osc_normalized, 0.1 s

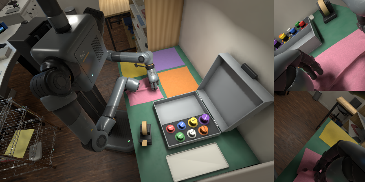R 218 99 797, 0 0 -100, -43 90 0, 0, tips 18 46 120, 25 60 125, 6 55 123, -14 43 56. L 360 171 787, 1 -1 -100, -49 87 -1, 47, tips 17 -16 123, 27 -80 125, 6 -80 125, -13 -40 66. Base. Camera 476 -449 1599, -22 55 -80, 97 19 -13

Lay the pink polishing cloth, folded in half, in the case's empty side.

[0.000, 0.000, 0.000, 0.000, 0.000, 0.000, 1.00, 0.000, 0.000, 0.000, 0.000, 0.000, 0.000, 0.000, 0.000, 0.000, 0.000, 0.000, 0.000, 0.000, 0.000, -0.020, 0.000, 0.000, 0.000, -0.03, 0.000, 0.000, 0.000, 0.000, 0.000, 0.000, 0.000, 0.000, 0.000, 0.000, 0.000, 0.000, 0.000, 0.000, 0.000]
